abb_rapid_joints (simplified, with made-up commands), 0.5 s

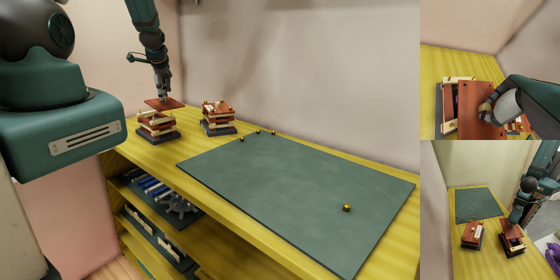R joints -26 36 113 1 0, 536 245 170, -11 -5 -99, 90 43 -12, 8, tips 16 30 125, 16 61 126, 6 45 63. Torso joints 756. Base. Camera -106 -461 424, 72 55 -42, 60 -80 -1
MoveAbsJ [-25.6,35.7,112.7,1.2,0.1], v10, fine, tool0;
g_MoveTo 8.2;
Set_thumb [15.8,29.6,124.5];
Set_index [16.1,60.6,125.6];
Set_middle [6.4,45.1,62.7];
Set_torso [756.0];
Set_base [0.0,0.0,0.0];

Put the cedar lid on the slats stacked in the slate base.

MoveAbsJ [-30.5,40.9,107.8,0.9,0.5], v150, fine, tool0;
g_MoveTo 0.0;
Set_thumb [17.0,39.3,122.3];
Set_index [17.2,51.7,122.4];
Set_middle [6.4,45.1,62.6];
